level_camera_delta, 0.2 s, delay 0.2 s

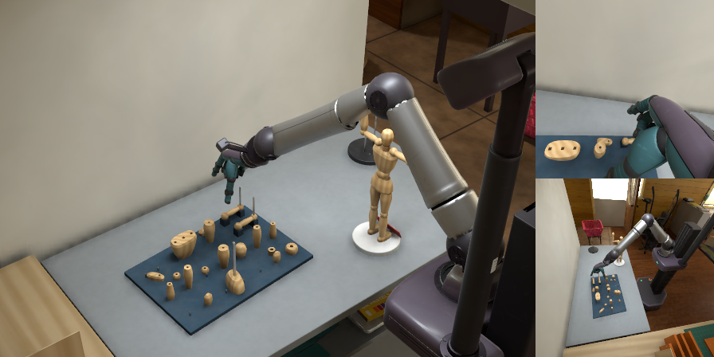R -115 1317 1683, -35 93 -12, -33 0 94, 72, tips 15 -12 123, 15 106 124, 6 44 74, -10 40 66, -22 39 60. Base. Camera 1517, 0 61 79, 100 0 0

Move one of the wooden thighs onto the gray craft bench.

R501499500500500500500t500500500i500500500m500500500r500500500l500500500 B521530500
